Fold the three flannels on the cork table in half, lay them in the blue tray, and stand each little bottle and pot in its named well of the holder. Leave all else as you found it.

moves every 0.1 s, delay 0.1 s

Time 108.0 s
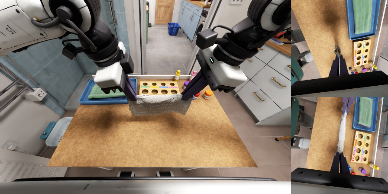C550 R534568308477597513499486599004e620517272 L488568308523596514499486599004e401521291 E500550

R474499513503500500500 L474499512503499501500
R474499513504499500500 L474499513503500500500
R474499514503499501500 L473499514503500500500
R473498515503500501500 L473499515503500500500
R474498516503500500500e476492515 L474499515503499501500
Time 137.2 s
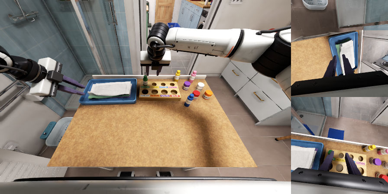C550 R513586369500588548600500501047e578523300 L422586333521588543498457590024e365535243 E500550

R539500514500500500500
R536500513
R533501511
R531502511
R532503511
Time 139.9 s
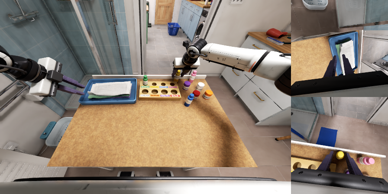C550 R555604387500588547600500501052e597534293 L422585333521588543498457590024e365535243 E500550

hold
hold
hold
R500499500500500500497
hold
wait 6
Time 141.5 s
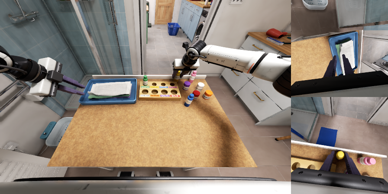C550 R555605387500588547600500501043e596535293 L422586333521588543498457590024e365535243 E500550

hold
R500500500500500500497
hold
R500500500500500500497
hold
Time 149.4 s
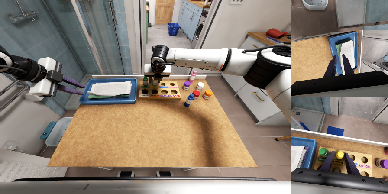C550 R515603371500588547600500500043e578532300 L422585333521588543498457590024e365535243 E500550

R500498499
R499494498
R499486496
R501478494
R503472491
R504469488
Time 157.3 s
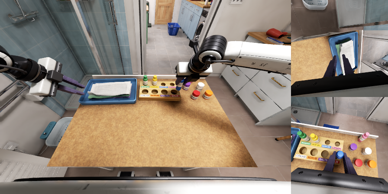C550 R548590354500589546600500501029e613525282 L422585333521588543498457590024e364535244 E500550

R482500527
R481500527
R480501524
R479502521
R480504513
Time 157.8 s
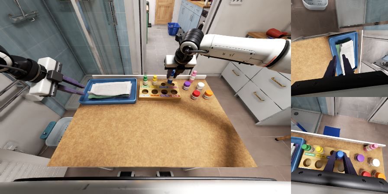C550 R537590368500589546600500501029e599526292 L422585333521588543498457590024e365535243 E500550

R483506505e486501507
R488507501e491499504
R492506500
hold
R499500499
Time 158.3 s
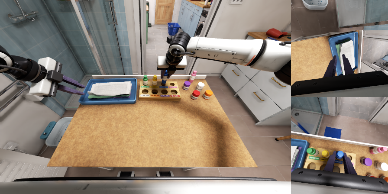C550 R530594370500588547600500501029e591527296 L422585333521588543498457590024e365535243 E500550

hold
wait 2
R500501500
R499503500
R499504499
R499504499
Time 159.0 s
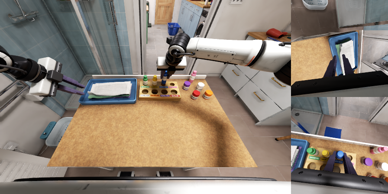C550 R530594370500588547600500501029e591527296 L422585333521588543498457590024e365535244 E500550

R499505499
R499505500
R500504500
R501504500
R500505500
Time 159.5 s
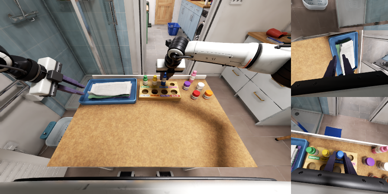C550 R529597370500588547600500501029e591528296 L422585333521588543498457590024e365535243 E500550

R500505500
R500505500
R500505500
R500504500
R500504500
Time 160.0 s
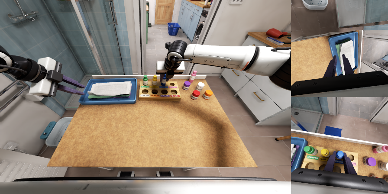C550 R530599370500588547600500501029e591530296 L422585333521588543498457590024e365535243 E500550

R500505500
R499505500
R500504500
R500504500
R500505500
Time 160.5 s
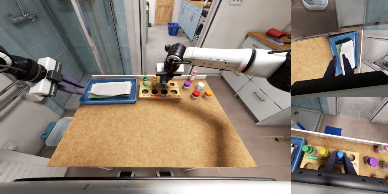C550 R529602370500588547600500501029e591531296 L422585333521588543498457590024e364535243 E500550

R500505500
R500503499
R500500500
hold
hold
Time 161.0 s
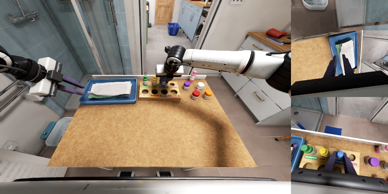C550 R530603370500588547600500501029e591532296 L422585333521588543498457590024e365535244 E500550

hold
hold
hold
R500500500500500500514
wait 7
R500496499
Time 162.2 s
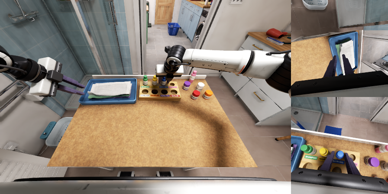C550 R529603370500588547600500501043e591532296 L422585333521588543498457590024e365535243 E500550

R500492498
R500485496500500501500
R500479493
R502472489
R505469487
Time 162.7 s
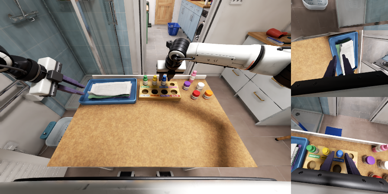C550 R529597368499588547600501501043e592529295 L422585333521588543498457590024e364535243 E500550

R506476491
R508487496499500500504
R516493503
R525495509
R532497512
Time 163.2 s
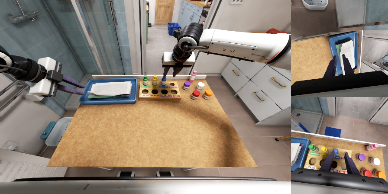C550 R536586365499588547600501501047e598524292 L422585333521588543498457590024e365535243 E500550

R536499513500500500505
R538500513
R538500513e515499489
R535500512
R532500512
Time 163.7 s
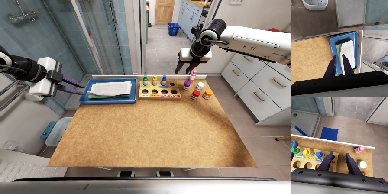C550 R556585373499589547600501501052e607525286 L422585333521588543498457590024e364534243 E500550

R530502511
R530504511
R530505510
R530506510
R526506510
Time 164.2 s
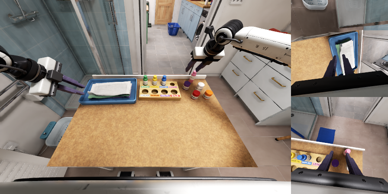C550 R572586378499589546600501501052e612527283 L422585333521588543498457590024e365535243 E500550

R523506508
R516504505
R509502504
R504501502
hold
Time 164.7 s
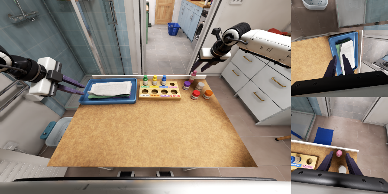C550 R583589382499588547600501501052e613529282 L422585333521588543498457590024e365535244 E500550

hold
hold
R500502501
R500505503500500499500
R499511505
R499516506
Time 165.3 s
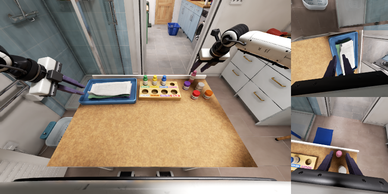C550 R583591383500588547600500501052e613529282 L422585333521588543498457590024e364535244 E500550

R500521506
R500522506
R500521504
R500518503
R500513501
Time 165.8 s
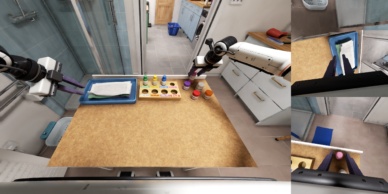C550 R583601386500589546600500501052e610534284 L422585333521588543498457590024e365535243 E500550

R500508500
hold
hold
hold
R500500501500500499497
hold
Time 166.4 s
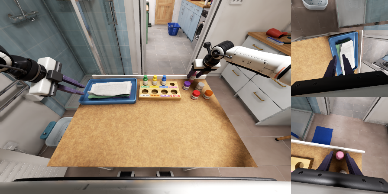C550 R582605386500588547600500501052e609536285 L422585333521588543498457590024e365535244 E500550

R500500500
hold
hold
R500500500501500501497
hold
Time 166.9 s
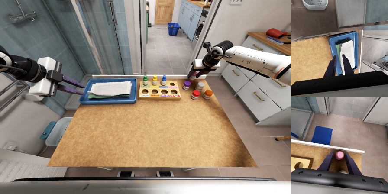C550 R582605386500588547600499501049e609536285 L422585333521588543498457590024e365535244 E500550

R500500500500500500497
hold
R500500500500500500497
hold
R500500500500500500497
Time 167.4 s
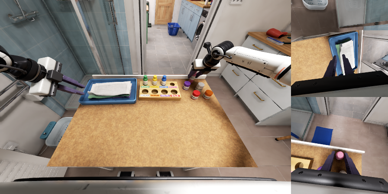C550 R582605386500588547600500501040e610536285 L422585333521588543498457590024e365535243 E500550

hold
R500500500500500500497
hold
R500500500500500500497
hold
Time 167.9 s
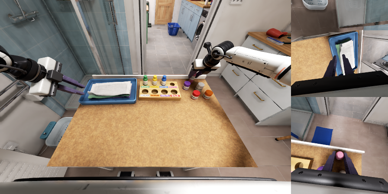C550 R583605386500588547600500501034e610536285 L422585333521588543498457590024e365535243 E500550

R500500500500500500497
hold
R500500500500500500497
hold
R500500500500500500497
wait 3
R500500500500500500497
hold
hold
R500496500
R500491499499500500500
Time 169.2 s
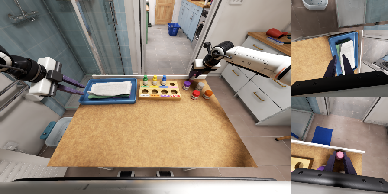C550 R583605386500588547600500501029e610536285 L422585333521588543498457590024e365535243 E500550

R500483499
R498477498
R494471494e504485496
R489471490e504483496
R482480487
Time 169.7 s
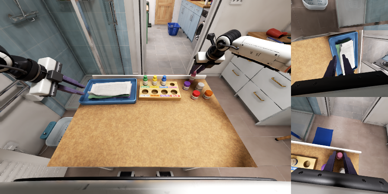C550 R581593384500588547600500501026e611532284 L422586333521588543498457590024e364535243 E500550

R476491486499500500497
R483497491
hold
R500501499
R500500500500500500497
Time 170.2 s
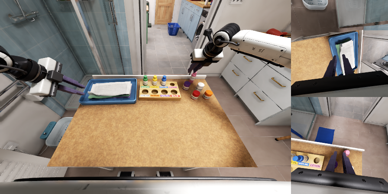C550 R573589379500589546600500501023e611528283 L422586333521588543498457590024e364535243 E500550

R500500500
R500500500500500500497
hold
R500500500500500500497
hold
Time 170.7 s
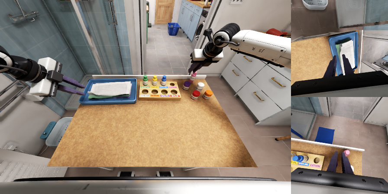C550 R573589379500589546600499501014e611528283 L422586333521588543498457590024e365535243 E500550

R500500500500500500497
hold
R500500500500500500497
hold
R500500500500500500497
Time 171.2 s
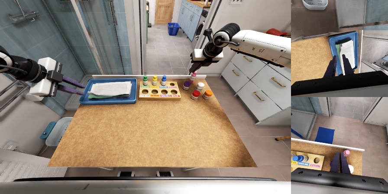C550 R573589379500589547600499501006e611528283 L422586333521588543498457590024e365535243 E500550

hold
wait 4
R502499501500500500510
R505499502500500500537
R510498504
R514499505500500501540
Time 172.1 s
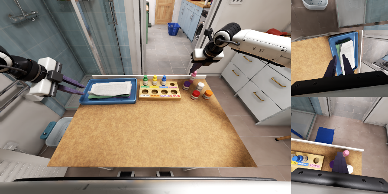C550 R574589380500589547600499501000e611528283 L422586333521588543498457590024e365535243 E500550

R515501505501500501540
R515503505501500500535
R511502503
R506502502
R503501501
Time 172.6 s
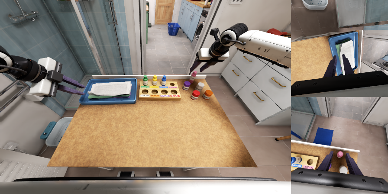C550 R581589382500588547600500501052e613529282 L422586333521588543498457590024e364535243 E500550

hold
hold
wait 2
R500503501
R500506501
R500512502499500500500
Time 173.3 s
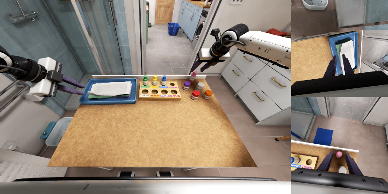C550 R582590383500588547600500501052e613529282 L422586333521588543498457590024e365535244 E500550

R500517503
R500521504
R500523504
R500522503
R500519502
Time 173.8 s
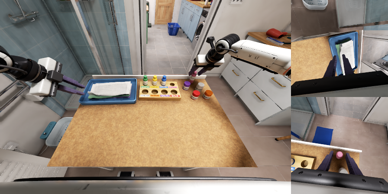C550 R582599384500589546600500501052e611533284 L422586333521588543498457590024e365535243 E500550

R500513502
R500508501
hold
hold
hold
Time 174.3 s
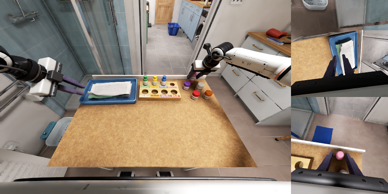C550 R582606385500589546600500501052e610536284 L422586333521588543498457590024e365535243 E500550

R500500500500500500494
hold
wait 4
R500500500500500500494
hold
R500500500500500500494
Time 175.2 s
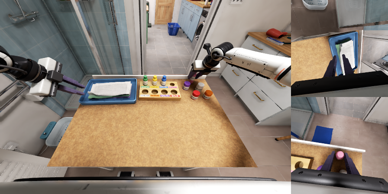C550 R582606385500589546600500501040e610536284 L422586333521588543498457590024e365535243 E500550

hold
R500500500500500500494
hold
R500500500500500500494
hold
R500500500500500500494
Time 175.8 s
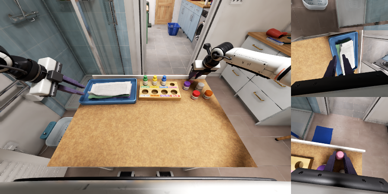C550 R582606385500589547600500501029e610536284 L422586333521588543498457590024e365535243 E500550

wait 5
R500498500
R500497500
R499494500
R500492500
R500491500
R500492500
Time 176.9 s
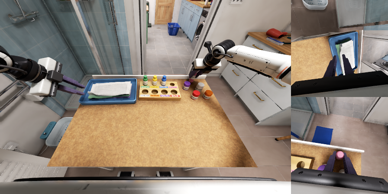C550 R582604385500589547600500501029e610535284 L422586333521588543498457590024e365535243 E500550

R500494500
R500496500501499500500
hold
R501499500500500500500
hold
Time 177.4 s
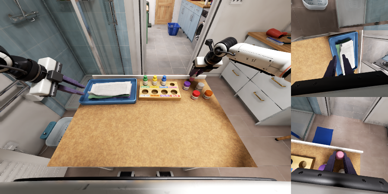C550 R582601385499588547600500501029e611534284 L422586333521588543498457590024e364535243 E500550

hold
hold
R499497500
R498494500
R496489499
R493485499500501500500
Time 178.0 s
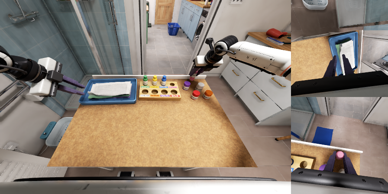C550 R582599385499588547600500501029e610534284 L422586333521588543498457590024e365535243 E500550

R489487498
R485490497
R482493497
R479495497
R477496496e494494504
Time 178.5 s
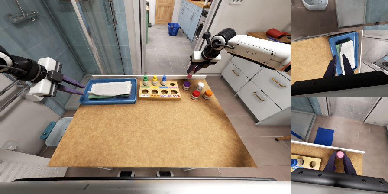C550 R574594384500588547600500500029e609531285 L422586333521588543498457590024e364535244 E500550

R476497496e492493506
R476498495
R477500494
R479500492
R480500489
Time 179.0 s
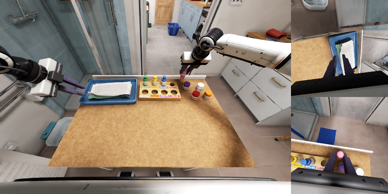C550 R562593381500588547600500500029e605529288 L422586333521588543498457590024e364535243 E500550

R481500487
R481500487
R482500488
R482500488
R483503490
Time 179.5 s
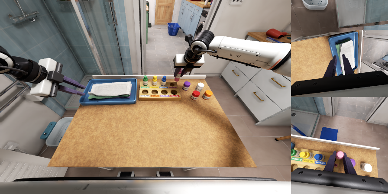C550 R550593374500588547600500500029e604529289 L422586333521588543498457590024e364535243 E500550

R486505492
R491505495
R494504497
hold
hold
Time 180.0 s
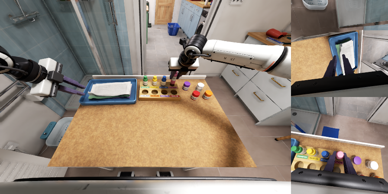C550 R545595371500588547600500500029e602529290 L422586333521588543498457590024e364535243 E500550

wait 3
R500501500
R500503500
R500504499
R500504499
R500504499
